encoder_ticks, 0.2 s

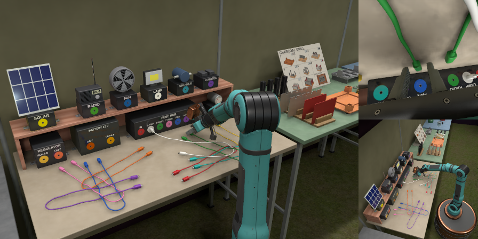R joints 11 2 119 59 36 -86, 751 -21 19, 63 39 -67, -53 85 0, 34. Base. Camera -638 446 819, 86 -25 -45, -28 -96 -1
2175,2069,3400,2723,2461,1069,34,0,0,2048

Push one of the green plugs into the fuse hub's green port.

2174,2069,3400,2722,2461,1071,0,0,0,2048
